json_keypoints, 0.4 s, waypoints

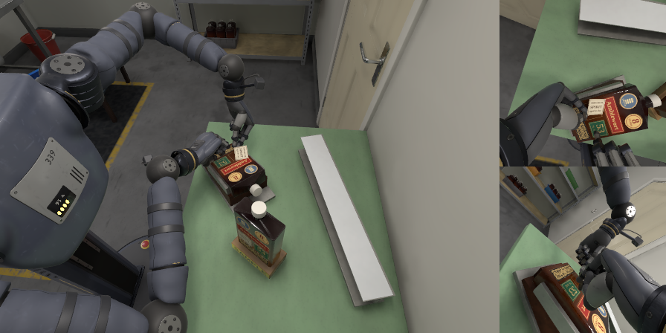R 367 253 114, 45 31 -84, 22 87 44, 0, tips 21 44 81, 18 48 125, 6 44 75, -10 40 66, -22 39 60. L 406 300 108, -28 -75 -59, -54 -39 75, 0, tips 12 -46 123, 17 -55 126, 7 -45 63, -10 -43 56, -22 -42 51. Camera 508 -240 726, -7 59 -80, 100 8 -3
{"right": {"points": [313.4, 216.5, 215.2, 364.7, 244.6, 109.9, 369.1, 262.1, 118.7], "thumb": [21.1, 44.2, 80.5], "index": [17.7, 47.6, 124.5], "middle": [5.9, 43.6, 74.6], "ring": [-10.3, 40.4, 66.5], "little": [-22.3, 39.2, 59.9]}, "left": {"points": [439.9, 390.3, 179.6, 400.8, 295.9, 115.7, 411.5, 303.8, 100.8], "thumb": [11.9, -45.6, 122.5], "index": [16.8, -54.5, 125.5], "middle": [6.8, -44.7, 62.8], "ring": [-10.0, -42.6, 56.0], "little": [-21.8, -41.9, 51.1]}}

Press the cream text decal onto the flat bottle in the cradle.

{"right": {"points": [313.9, 216.2, 215.1, 365.2, 244.4, 109.8, 369.7, 261.8, 118.6], "thumb": [20.9, 43.9, 80.7], "index": [17.3, 47.9, 124.2], "middle": [6.2, 43.5, 74.8], "ring": [-10.2, 39.7, 66.8], "little": [-22.2, 38.5, 60.6]}, "left": {"points": [443.4, 391.5, 170.6, 403.2, 297.5, 106.9, 414.0, 305.2, 91.9], "thumb": [15.5, -46.9, 122.4], "index": [17.3, -48.4, 123.5], "middle": [6.8, -44.7, 64.8], "ring": [-10.0, -42.5, 57.6], "little": [-21.8, -40.9, 52.1]}}
